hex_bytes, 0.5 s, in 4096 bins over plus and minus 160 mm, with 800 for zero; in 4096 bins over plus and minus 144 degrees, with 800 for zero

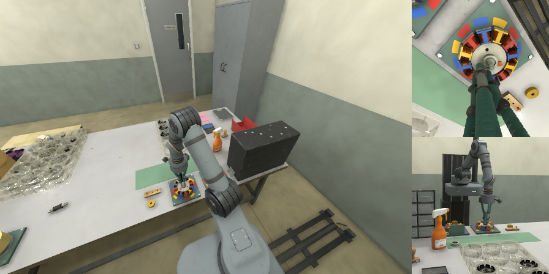R -149 757 486, 0 100 0, 37 0 -93, 11. Base. Camera 821, 0 64 77, 100 0 0

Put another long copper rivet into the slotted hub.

800801820800800800D66800800800
